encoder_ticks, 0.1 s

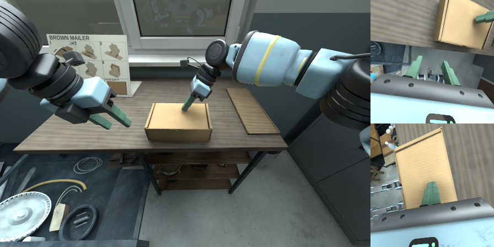R joints 139 14 -105 61 135 -70 -47, 629 0 850, -12 51 -85, 99 -3 -15, 0. L joints 132 53 -69 124 96 -91 70, 470 179 922, 25 -23 -94, -7 -97 22, 50. Torso joints 246. Base. Head 0 45. Camera 243 0 1148, 71 0 -71, 0 -100 0
3625,2203,854,2737,3578,1254,1509,0,3546,2646,1258,3459,3144,1013,2848,50,246,0,0,2048,2048,2560

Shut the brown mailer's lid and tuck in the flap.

3654,2204,847,2739,3601,1231,1512,40,3546,2645,1258,3460,3144,1013,2850,50,246,0,0,2048,2047,2560
